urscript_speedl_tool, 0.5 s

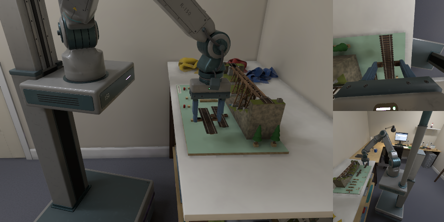R 126 357 627, 1 100 0, -100 1 -4, 63. Base. Camera 440, 0 47 88, 100 0 0

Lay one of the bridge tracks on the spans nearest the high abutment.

speedl(in_tool([-0.106, -0.176, -0.140, 0.00, 0.00, 0.00]), a=5)
rq_move(123)
set_base([0.000, 0.000, 0.000])
